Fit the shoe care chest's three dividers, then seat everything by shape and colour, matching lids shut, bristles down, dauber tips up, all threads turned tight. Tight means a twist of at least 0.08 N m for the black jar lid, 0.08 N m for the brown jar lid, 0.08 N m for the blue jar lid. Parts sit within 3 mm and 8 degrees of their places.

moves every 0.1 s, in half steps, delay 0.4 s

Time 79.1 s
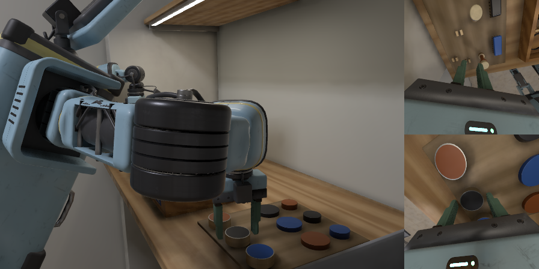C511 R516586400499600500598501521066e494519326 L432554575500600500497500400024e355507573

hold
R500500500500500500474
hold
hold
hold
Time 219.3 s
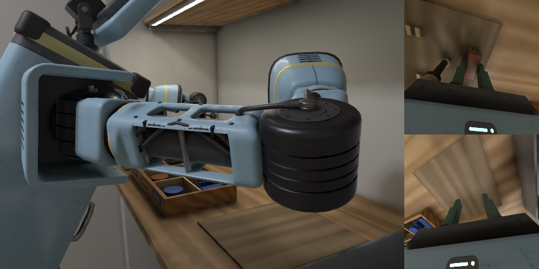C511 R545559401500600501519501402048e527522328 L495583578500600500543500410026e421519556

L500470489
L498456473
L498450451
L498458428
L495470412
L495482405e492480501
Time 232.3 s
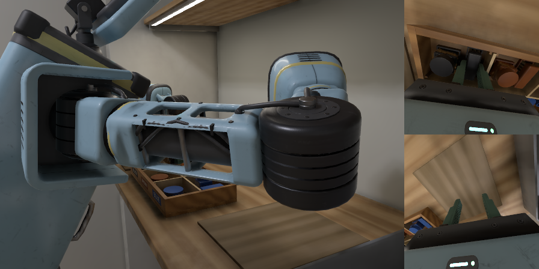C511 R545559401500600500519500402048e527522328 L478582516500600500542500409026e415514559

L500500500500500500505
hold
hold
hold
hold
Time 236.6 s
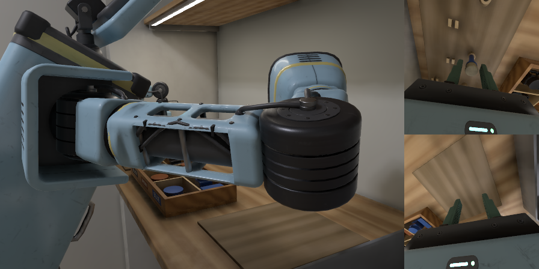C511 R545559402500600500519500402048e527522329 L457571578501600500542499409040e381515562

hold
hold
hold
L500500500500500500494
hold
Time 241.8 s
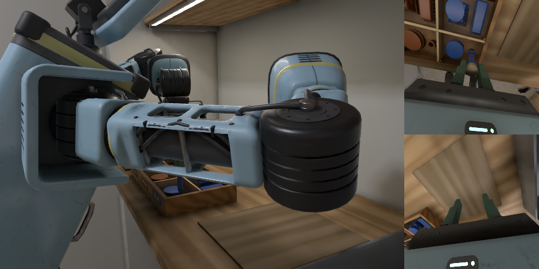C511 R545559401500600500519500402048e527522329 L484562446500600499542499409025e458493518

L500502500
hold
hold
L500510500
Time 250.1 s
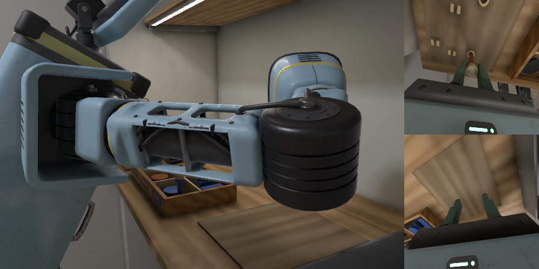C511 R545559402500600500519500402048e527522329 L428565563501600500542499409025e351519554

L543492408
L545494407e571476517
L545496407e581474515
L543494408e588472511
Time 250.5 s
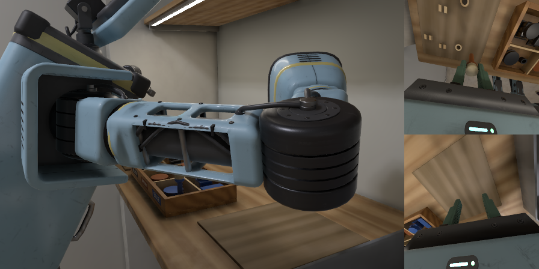C511 R545559401500600500519500402048e527522329 L434554550501600500542500409025e359516557

L543494408e595472506
L545492407
L544494410
L543492408
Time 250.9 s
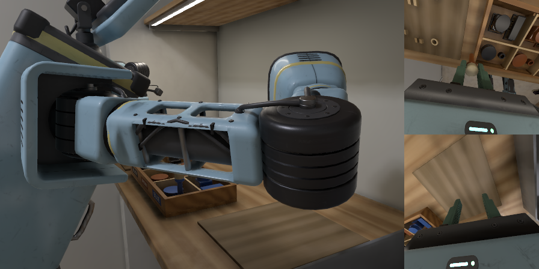C511 R545559402500600500519500402048e527521329 L444552530500600500542500409025e375512561

L543492408e608470475
L544494410e606470465
L544498410500498500500e605472457
L543504412e598480453
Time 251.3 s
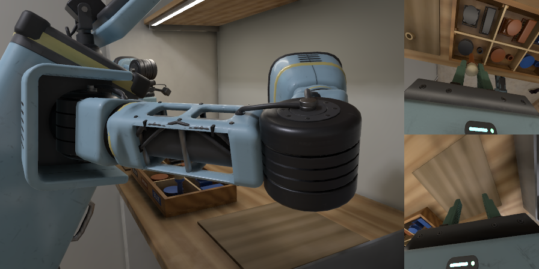C511 R545559402500600500519500402048e527522329 L454551510500600500542500409025e397506561

L537518425e581490455
L527534442
L515534466
L508528486
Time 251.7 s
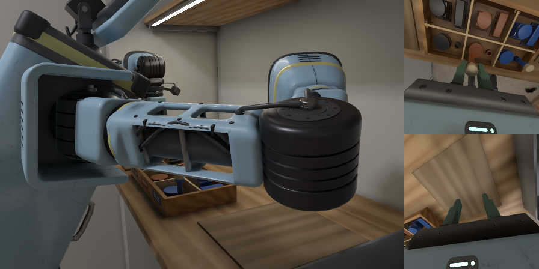C511 R545559401500600500519500402048e527522329 L462550492500600500542500409025e421499554

L503518497
L499510498
L499504498
hold
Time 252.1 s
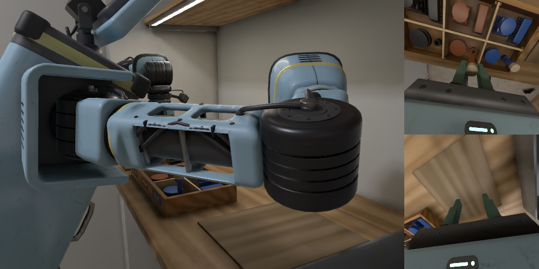C511 R545559401500600500519500402048e527522329 L470555476500600500543500410025e436499546

hold
hold
hold
hold
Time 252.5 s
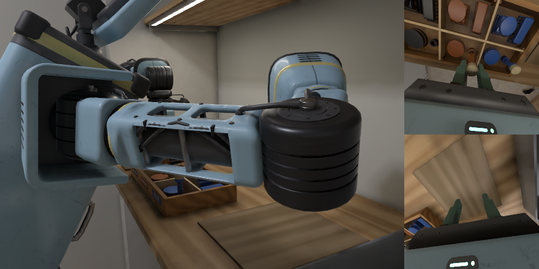C511 R545559402500600500519500402048e527522329 L470558476500600500543500410025e437501545

hold
L500512500
L500526500
L500532500
L500530500498502501500
L499522498
L500512500
hold
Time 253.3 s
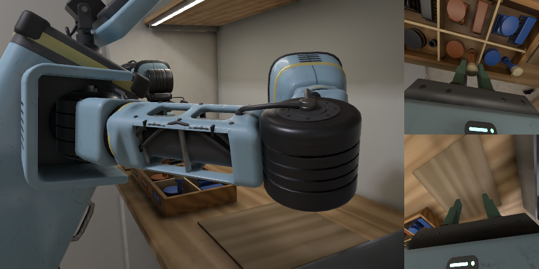C511 R545559401500600500519500402048e527522329 L470561476500600500543500410025e437502546

hold
hold
L498512501
L498522501
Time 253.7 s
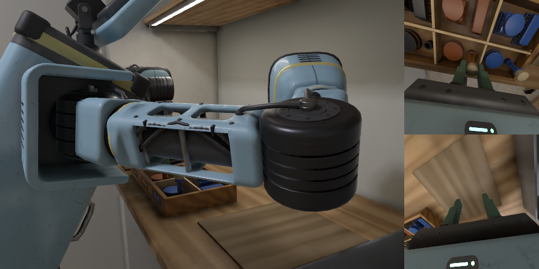C511 R545559402500600500519500402048e527522329 L470565476500600499542499409025e438506546

L500522500
L500514500
hold
hold
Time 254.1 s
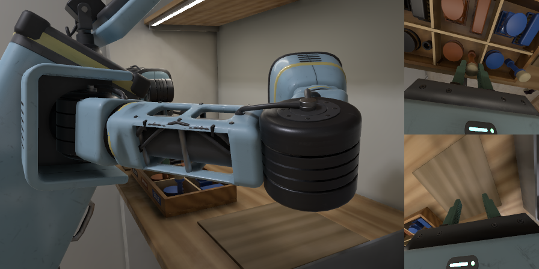C511 R545559401500600500519500402048e527522329 L470568476500600499542499409025e438506546

hold
L500500500500500500510
hold
hold
hold
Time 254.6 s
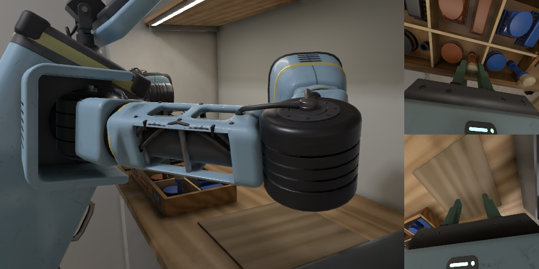C511 R545559401500600500519500402048e527522329 L470570476500600499542499409025e438508546

hold
hold
hold
hold
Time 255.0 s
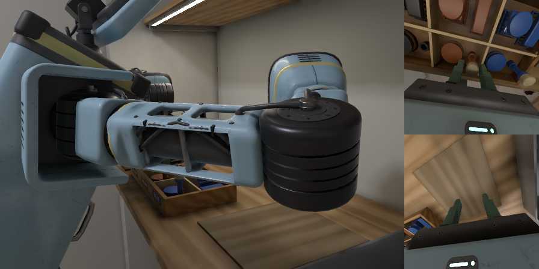C511 R545559401500600500519500402048e527522329 L470570476500600499542499409035e438508546

hold
hold
hold
L500484500
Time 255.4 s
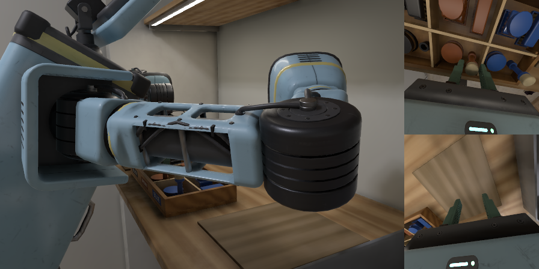C511 R545559401500600500519500402048e527522329 L470570476500600499542499409035e438508546

L500464500
L501438504
L503418512e481452501
L505422535e466460511
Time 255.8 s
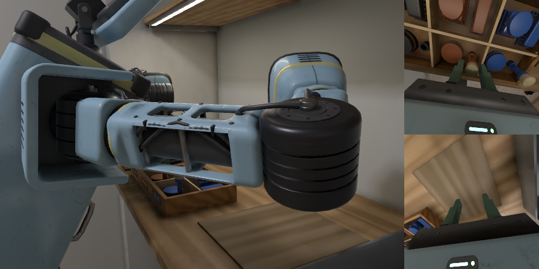C511 R545559401500600500519500402048e527522329 L470570476500600499542499409035e438508546

L507440557e451476523
L512468581
L515492599
L516506607
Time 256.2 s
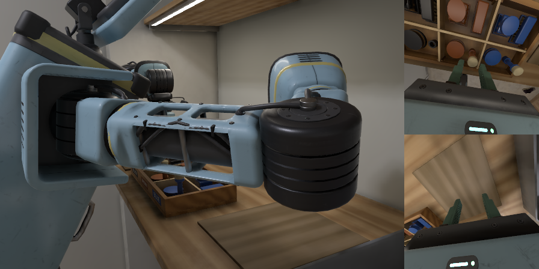C511 R545559401500600500519500402048e527522329 L470557477500600499542499409035e436501546

L516508607
L516508607
L515508610
L516508607e456514515
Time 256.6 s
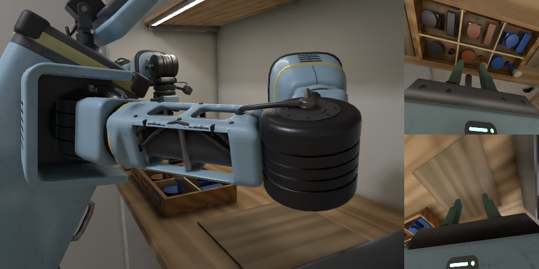C511 R545559401500600500519500402048e527522329 L472549494500600499542499409035e423500553

L516510607e465506509
L516508607
L517508609
L516508607
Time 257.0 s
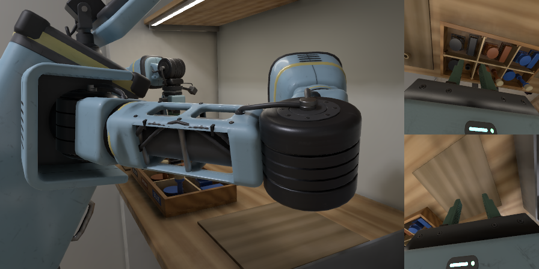C511 R545559401500600500519500402048e527522329 L476551518500600498542499409035e411506559

L516510607
L518508607502500499500
L519508609
L518508607
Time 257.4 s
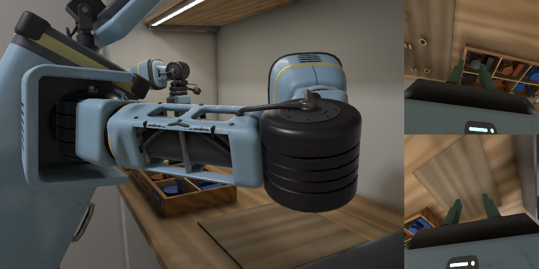C511 R545559401500600500519500402048e527522329 L479553542500600498542499409035e405508560

L516510606
L516518597
L516526584
L511528556
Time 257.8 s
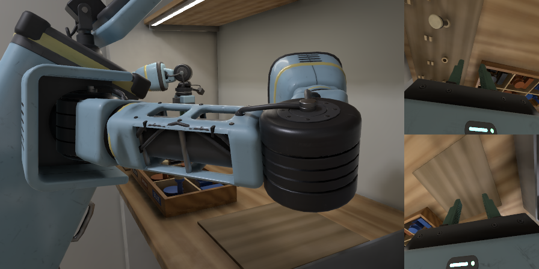C511 R545559401500600500519500402048e527522329 L482555565500600498542499409035e406510560

L507522529
L504514511
L504506505
L503504503
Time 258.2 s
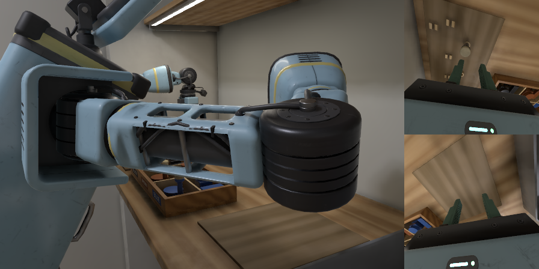C511 R545559402500600500519500402048e527522329 L485559587500600498542498409035e414512559

hold
L500500500
hold
hold
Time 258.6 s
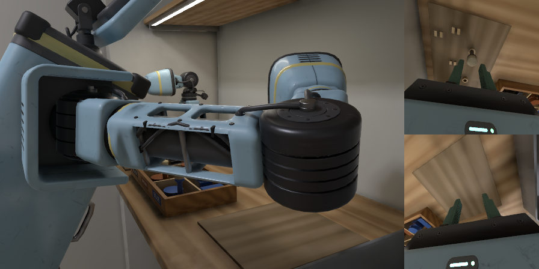C511 R545559401500600500519500402048e527522329 L486562591500600499542499409035e417513558

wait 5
L500514500500500500504
L500530500
L500540500e498510501
L500538500
L502526499
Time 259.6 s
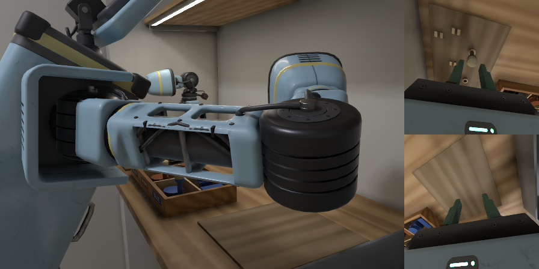C511 R545559401500600500519500402048e527522329 L486562591500600499542499409035e417514558

L499516498
L500504500
hold
L500500500
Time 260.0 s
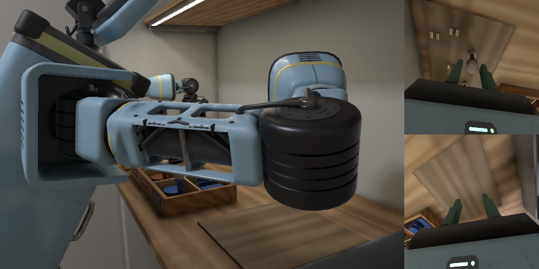C511 R545559402500600500519500402048e527522329 L486569591500600499542499409039e417516558

hold
L500500500500500500480
hold
hold
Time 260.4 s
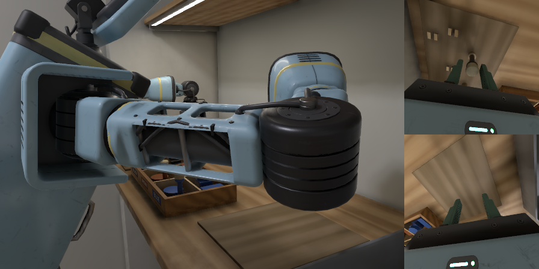C511 R545559401500600500519500402048e527522329 L486571591500600499542499409039e417517558

hold
hold
hold
L500484500
L499466498
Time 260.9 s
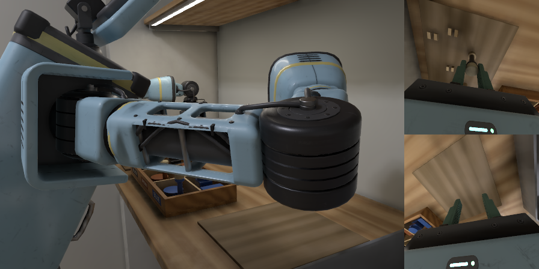C511 R545559401500600500519500402048e527522329 L486572591500600499542499409025e417517558

L496440491
L492426480
L485432456
L476450432
L468472414
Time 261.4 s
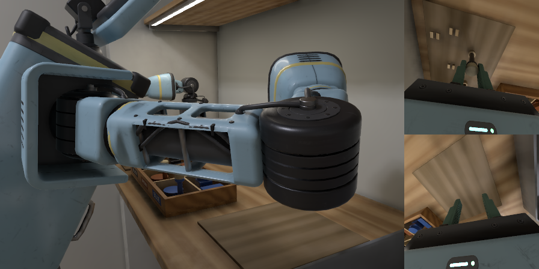C511 R545559402500600500519500402048e527522329 L486568591500600499542499409025e416515558

L466488402
L464494398
L464494396e461494505
L463494394e471492503
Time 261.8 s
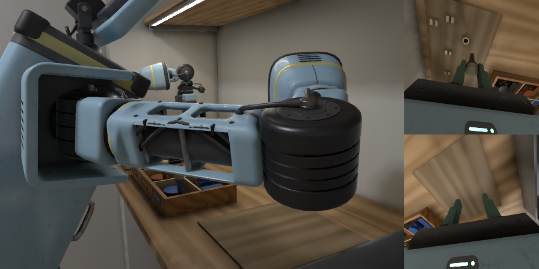C511 R545559402500600500519500402048e527522329 L482553579501600500542500409025e410510560

L463494394e481496501
L464494396e485492500
L464496396
L465494395
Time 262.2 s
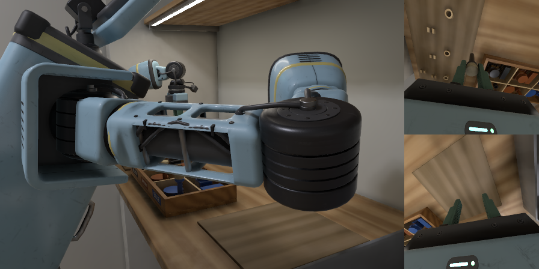C511 R545559401500600500519500402048e527522329 L474552557500600500542500409025e399509562

L465494395
L464498396
L465504400499500503500
L470520413
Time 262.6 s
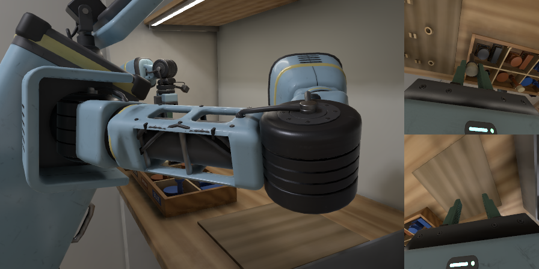C511 R545559401500600500519500402048e527522329 L467550535500600500542500409025e395508562

L477534431
L486538458e517506500
L493530481e508504499
L498518494
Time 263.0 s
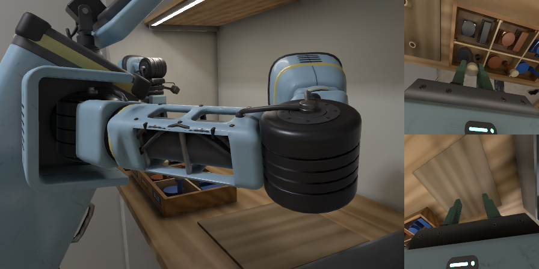C511 R545559401500600500519500402048e527522329 L459550513500600501542501409025e399506561

L499510498
L500504500
L500502500
hold
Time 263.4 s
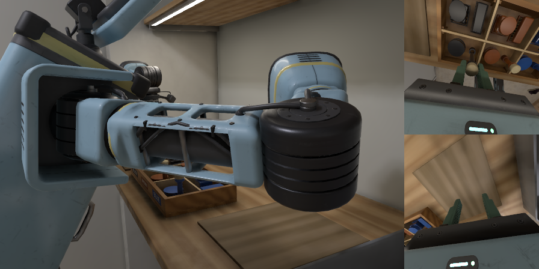C511 R545559402500600500519500402048e527522329 L456558506499600500542500409025e403506561

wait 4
L499512498
L499526498
L499532498
L500530500
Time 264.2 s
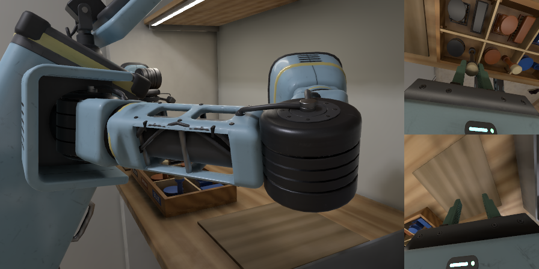C511 R545559401500600500519500402048e527522329 L456558505499600500542500409025e403507561

L500522500
L498512501
L500504500
hold
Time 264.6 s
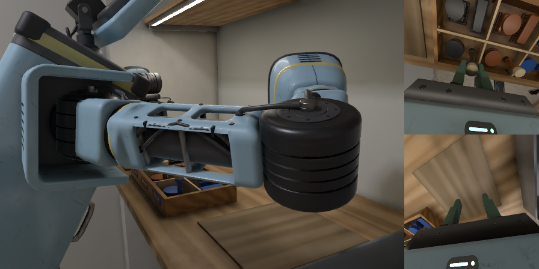C511 R545559401500600500519500402048e527522329 L456563505499600500542500409025e403509561

hold
hold
L500512500
L499522498
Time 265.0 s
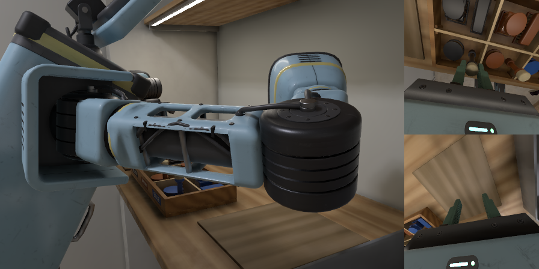C511 R545559401500600500519500402048e527522329 L456566505499600500542500409025e403511561

L497522499
L500514500
hold
hold
L500500500
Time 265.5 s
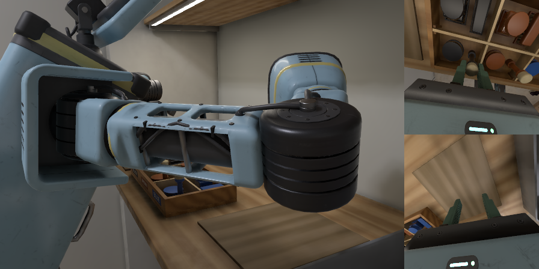C511 R545559401500600500519500402048e527522329 L456568505499600500542500409025e404512561

hold
L500500500500500500510
hold
hold
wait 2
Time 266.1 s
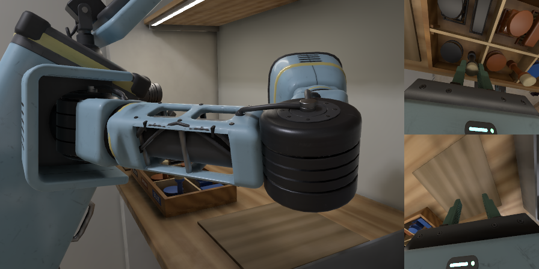C511 R545559401500600500519500402048e527522329 L456570505499600500542500409025e404513561

hold
hold
L500486500500500500534
L500468500
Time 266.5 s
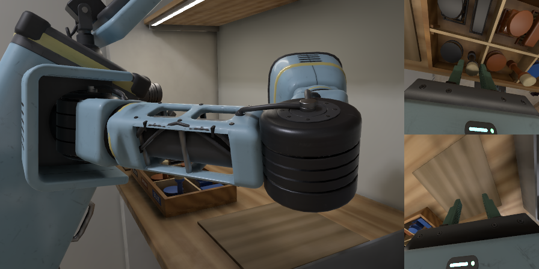C511 R545559401500600500519500402048e527522329 L456570505499600500542500409035e404513561

Re499500498 L499446503e493468498
L495428510e482460498
L489426526
L481436544
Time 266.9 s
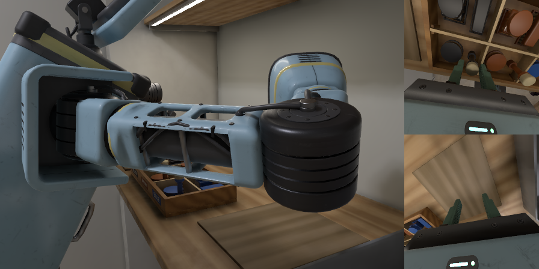C511 R545559402500600500519500402048e527522329 L456569505499600500542500409038e404513561

L473450562
L467462575
L465472580
L463478581
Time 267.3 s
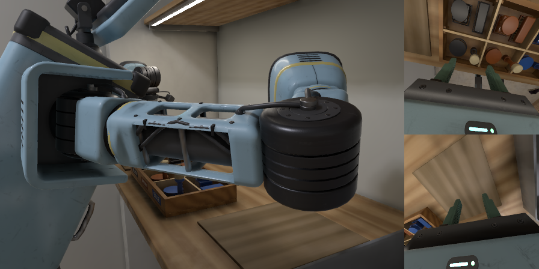C511 R545559401500600500519500402048e527522329 L456557507500600500542500409069e400506561

L465488576
L471498567502500499500
L480508547
L489512526
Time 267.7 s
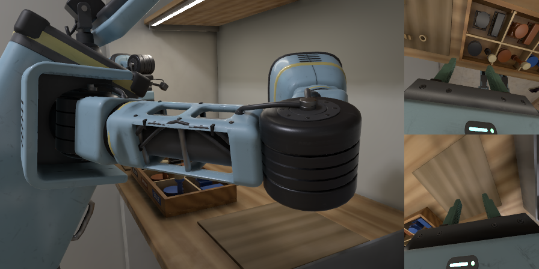C511 R545559401500600500519500402048e527522329 L449547521500600499542499409069e383507562

L494510513
L498506505
hold
L500500500
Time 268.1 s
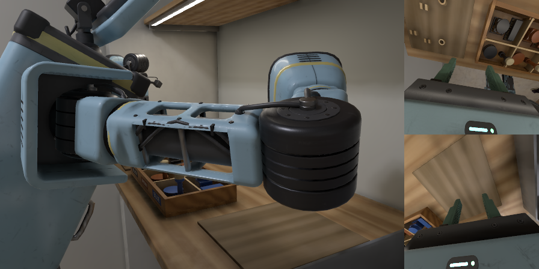C511 R545559402500600500519500402048e527522329 L442545537500600500542500409069e371511560

hold
hold
hold
hold
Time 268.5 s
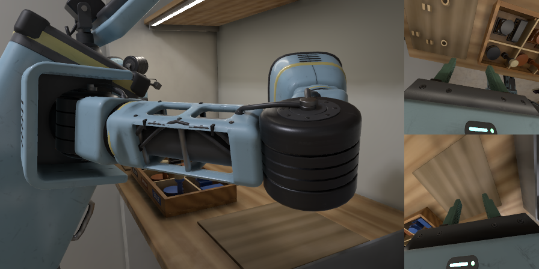C511 R545559401500600500519500402048e527522329 L441547539500600500542500409069e369512560

hold
hold
hold
hold
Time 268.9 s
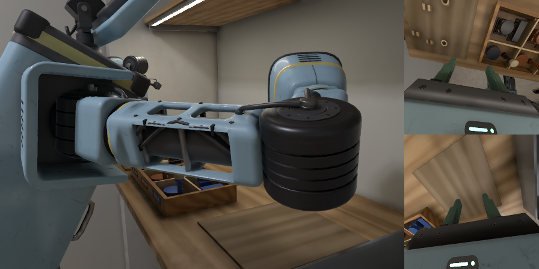C511 R545559401500600500519500402048e527522329 L441546539500600500542500409069e369512560

hold
hold
hold
hold
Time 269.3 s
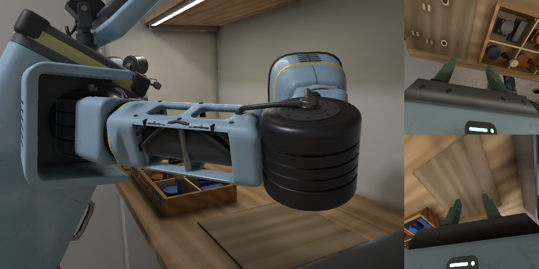C511 R545559401500600500519500402048e527522329 L441546539500600500542500409069e369512560

done
